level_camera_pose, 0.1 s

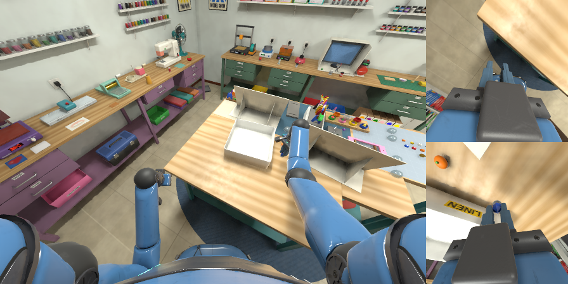R 441 707 533, 0 100 0, 26 0 -96, 19. L -234 664 325, 0 91 41, 100 0 0, 21. Base. Head 0 49. Camera 1630, 0 75 66, 100 0 0
R610677383500600500526500404019 L441666331500591541600500500021 B500500500 E500500

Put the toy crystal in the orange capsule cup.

R610677383500600500527500404017 E499500
